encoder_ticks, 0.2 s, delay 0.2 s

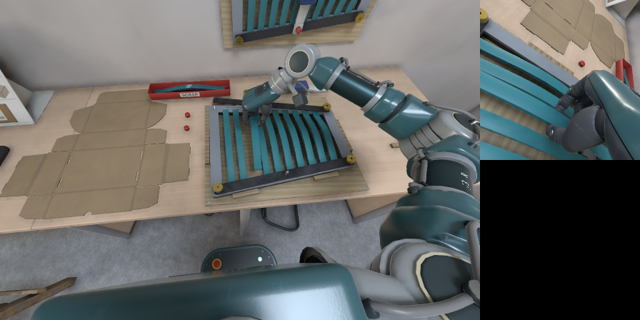R joints 68 50 -69 100 101 -69 -43, 505 -94 83, 0 -1 -100, 7 100 -1, 7, tips 16 31 124, 17 62 126, 7 45 63, -10 43 56, -22 42 51. Torso joints 598. Base. Head -6 60. Camera 120 -10 533, 49 -5 -87, -10 -100 0
2822,2616,1268,3187,3195,1267,1563,7,16,31,124,17,62,126,7,45,63,-10,43,56,-22,42,51,598,0,0,2048,1983,2733

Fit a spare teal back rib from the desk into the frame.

2811,2594,1242,3176,3178,1298,1560,0,19,52,117,19,41,118,7,45,63,-10,43,55,-21,41,52,598,0,0,2048,1983,2733
